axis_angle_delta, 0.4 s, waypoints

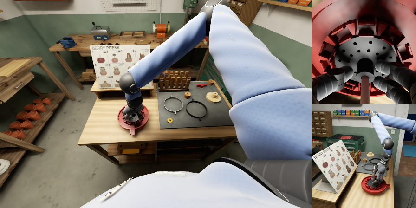R 583 65 928, 38 16 -91, -38 93 1, 35, tips 0 -30 176, 15 28 177, -15 28 178. Base. Head -10 50. Camera 133 -17 1540, 63 -11 -77, -18 -98 0

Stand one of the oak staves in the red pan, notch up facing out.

position: -0.1 -0.1 0.2; rotation: -0.54 0.84 0.06 0.6; gripper: 4.2; thumb: 0.0 -0.4 0.0; index: 0.0 0.4 0.1; middle: 0.0 0.4 0.0
base: 0.0 0.1 0.0
head: 0.6 -0.1
